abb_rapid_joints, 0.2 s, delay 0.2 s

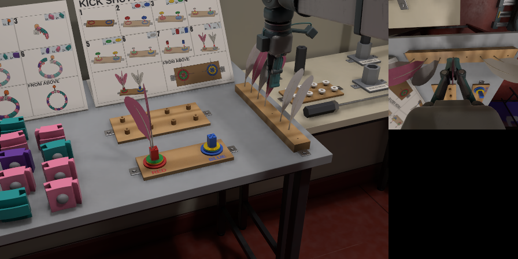R joints -7 84 159 153 0 -84 -83, 812 92 91, 0 0 -100, -100 0 0, 1. Torso joints 691. Base. Camera -84 603 585, 81 -26 -53, -33 -94 -3
MoveAbsJ [-6.9,83.9,158.6,152.7,0.0,-83.6,-83.1], vmax, fine, tool0;
g_MoveTo 0.5;
Set_torso [691.4];
Set_base [0.0,0.0,0.0];

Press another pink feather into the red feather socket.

MoveAbsJ [-6.9,84.7,157.9,152.0,0.0,-84.5,-83.1], vmax, fine, tool0;
g_MoveTo 0.0;
Set_base [-0.2,0.0,0.0];
